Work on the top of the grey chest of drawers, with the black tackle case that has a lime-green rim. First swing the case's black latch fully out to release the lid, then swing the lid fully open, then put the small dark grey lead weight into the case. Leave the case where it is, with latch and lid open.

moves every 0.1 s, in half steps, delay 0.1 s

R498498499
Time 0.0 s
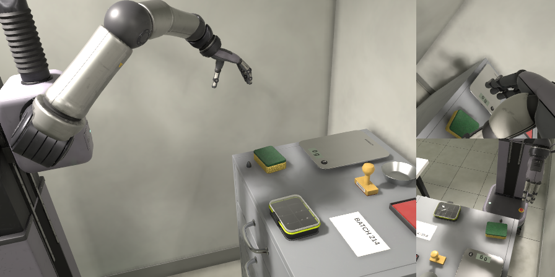C529 R509602506500600500598500520081t513490603i518589604m503590605r489590602e459539433

R502504487
R506510466
R517520435501498498500
R524528406501498496500
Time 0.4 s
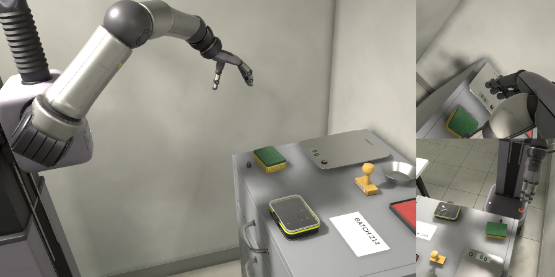C529 R510603503500600500598500520081t513490603i518589604m503590605r489590602e460539431

R529534387
R529536380499498497500
R530538378501498498500
R530538378499496497500e498498412
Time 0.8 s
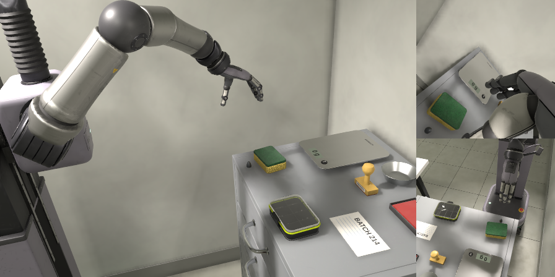C529 R515609485502600500598498522081t513490603i518589604m503590605r489590602e461537418

R530538378501496496500
R527538379
R529540380501498496500
R529542380
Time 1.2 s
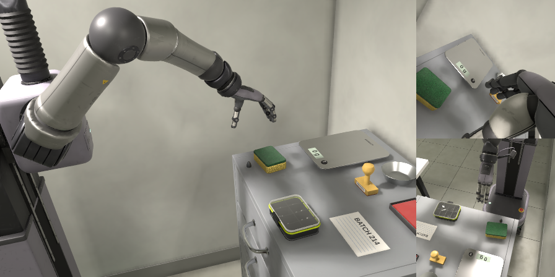C529 R521616462504600501597496524081t513490603i518589604m503590605r489590602e461538399

R530546383499498497500
R529548385499498497500
R527552386499496497500
R526558388
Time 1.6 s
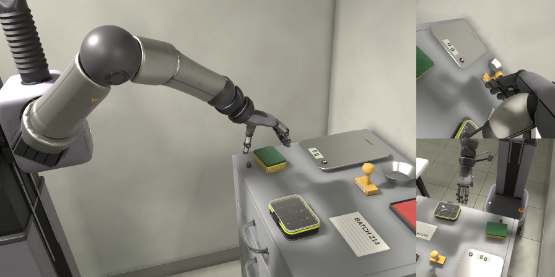C529 R527624442506600502597494525081t513490603i518589604m503590605r489590602e460542386

R527564391501498496500
R526570395501498496500
R524566410e502556443
R518556430e500548457
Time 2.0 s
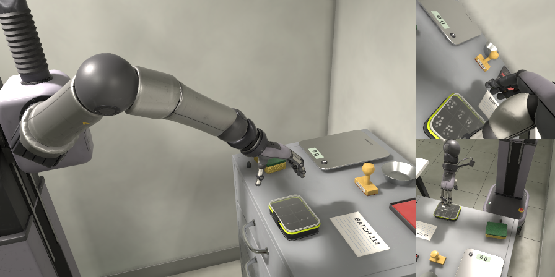C529 R532636424508600502596492527081t513490603i518589604m503590605r489590602e460551376

R511536454e500532471
Re499516487
hold
hold
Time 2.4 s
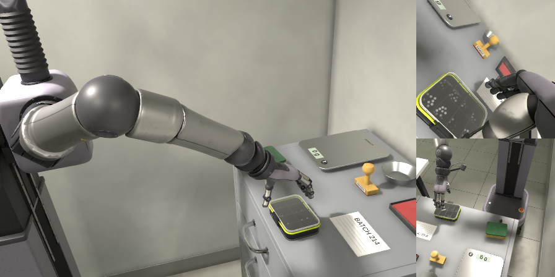C529 R533641418508600502596492527081t513490603i518589604m503590605r489590602e460555372

hold
hold
R499498502
hold
hold
R498496503
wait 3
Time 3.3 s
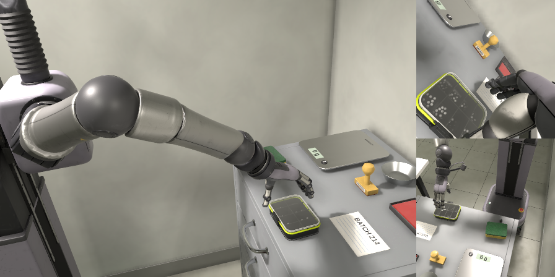C529 R533640418508600502596492527081t513490603i518589604m503590605r489590602e460555372

R499502502t500501500i500499500m500499500r500499500
R502514504499500502500t500509501i500491501m500491500r500491500
R507530507499502504500t500511501i500486501m500488500r500488500
R511540509497502508500t500514501i500487501m500488500r500489500
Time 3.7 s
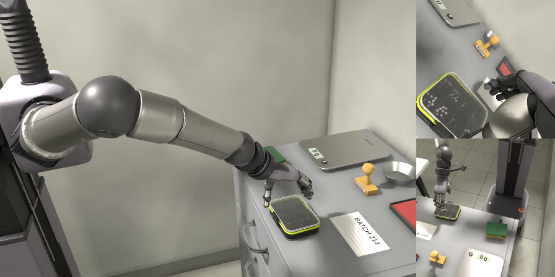C529 R533642418508600502596492527076t513495604i518583605m503584605r490584602e461555372

R512544511499502509500t500502500i500499500m500499500
R507540507498502506500t500511500i500496500m500497500r500494500
R502536504t500503500i500498500m500496500r500497500
R496526502499500497500t500503500i500497500r500497500
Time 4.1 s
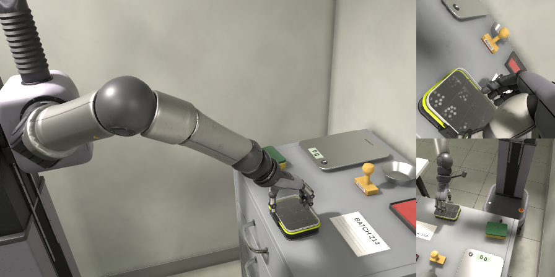C529 R535650420503600501597497525055t513507605i518574606m503576605r490574602e466559377

R494518501501500496500t500503500i500499500m500499500
R489512498502500494500t501518498i500491499m500496499
R486512496501500491500t502529495i500485499m500493499
R485508497504500483500t502525495i500486498m500492499
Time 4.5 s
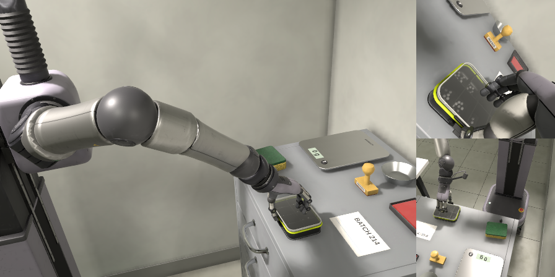C529 R534652419505600501597495526044t513514604i518568605m503572605r490573602e466561375

R482506495506500480500t500486501i500506500m500501501
R485506497505500477500t499475503i500512501m500504501
R489506498507500476500t499475502i500515501
R493506500505500474500t500492500i500506500m500502500
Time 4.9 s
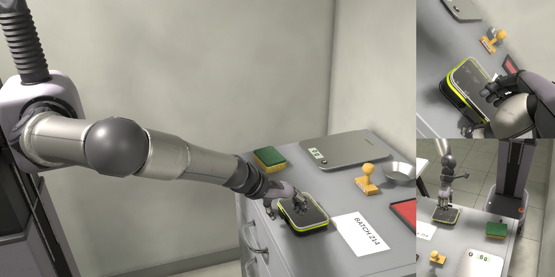C529 R532652419516599504595483525050t513508605i518571606m503571605r490573602e462569366

R493504500508500474500t500501500i500500499
R493500500507500476500t500503500i500497500m500501500
R493494500507500478500
R491476499504500479500
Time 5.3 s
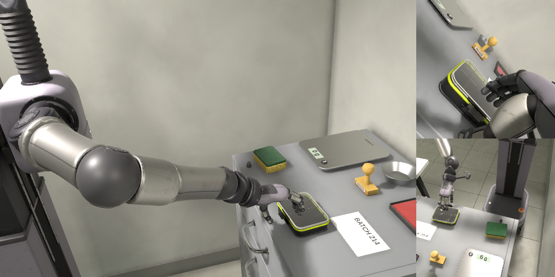C529 R532653419532594509591467524054t513506605i518573605m503572605r490573602e457579359

R484458499504500479500
R466448494504500479500
R449452490505500482500
R454470489503500488500
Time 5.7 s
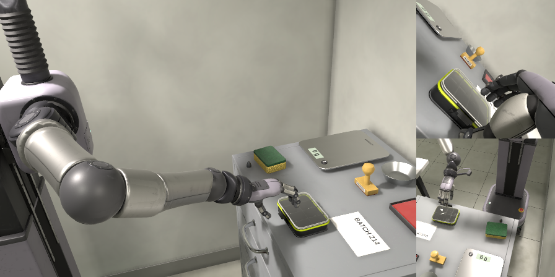C529 R529647418542590511587457523054t513506605i518572606m503572605r490573602e453580355

R473484494
hold
hold
hold
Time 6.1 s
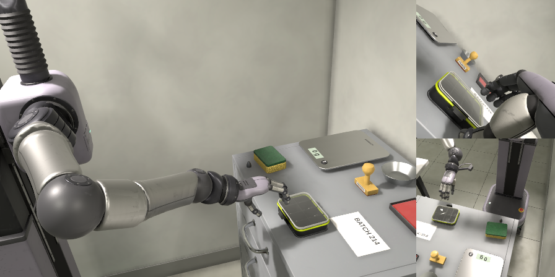C529 R524644417545588512585453523054t513506605i518572606m503572605r490573602e446582351

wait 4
R499500502
hold
hold
hold
Rt508505500i500508500m500507500r500508500
Rt516517500i500504501m500516500r500511500
Rt515524498i500503500m500515499r500510500
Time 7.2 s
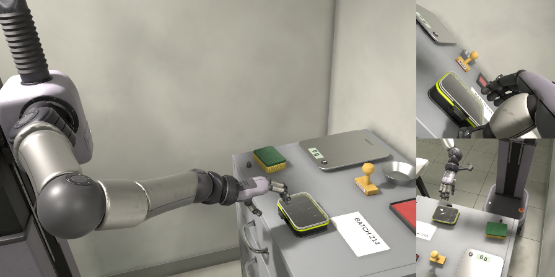C529 R524644417545588512585453523055t517509605i518576606m503576605r490577603e446582351

Rt512533490i500503500m500512499r500507500
Rt507534483i500504500m500507500r500506500
Rt503531479m500504500r500506500
Rt499526478i500504500
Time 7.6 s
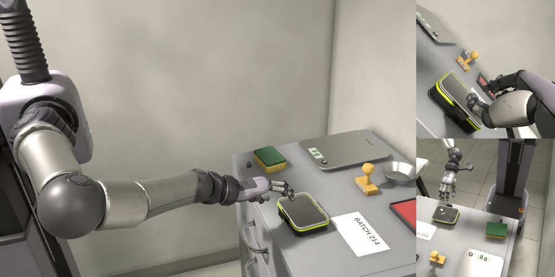C529 R524644417545588512585453523023t533551590i518581606m503592605r489589603e446582351

Rt498518482i500504499
Ri500506499
Rt502504494i500505498
Rt508503494
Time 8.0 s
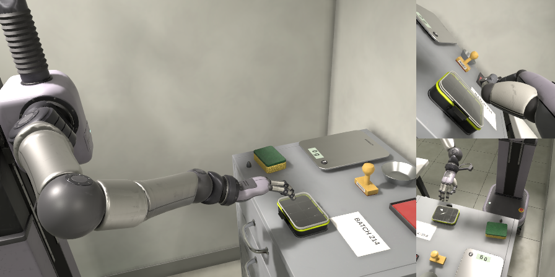C529 R524644417545588512585453523007t532569573i518584606m503593605r489590602e446582351

Rt509503493
Rt508503493
Rt505502494
R506498502499500502500t512487511i500493500m500489500r500491500
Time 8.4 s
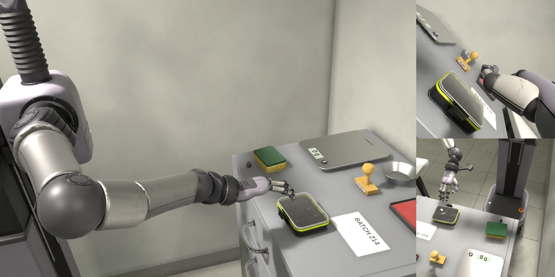C529 R524644417545588512585453523004t542572565i518586605m503593605r489590602e446582351

R516498506499500509500t505466529i500490500m500485500r500488500
R528496509495500518500t482446538i500490500r500489499
R542496513493500529500t462446527m500493500e544460532
R549500516490500534500t468466512i500496499m500493500r500493500e557448548
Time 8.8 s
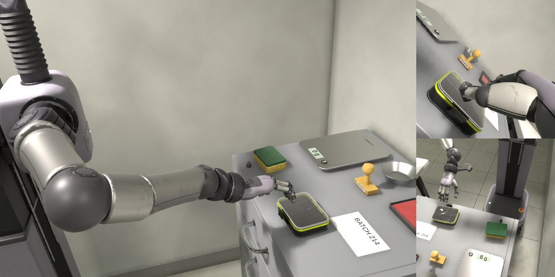C529 R527644417540591511588459523032t541533599i518576606m503579605r490578602e448580352

R551504517490498537500t481483502i500497500
R551512517490498537500t493493500
R549518516490500537500r500499500
R543518514491500535500t497499499
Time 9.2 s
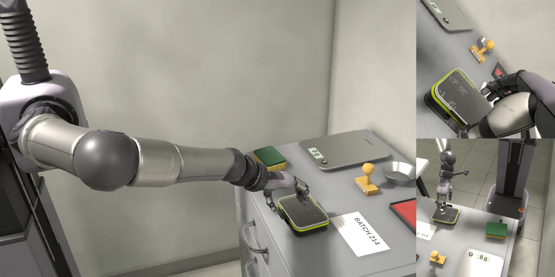C529 R535646420519598505594480526053t514508605i518572606m503573605r490573602e458571362

R534516510494500527500t499500500
R523506508496500517500
hold
hold
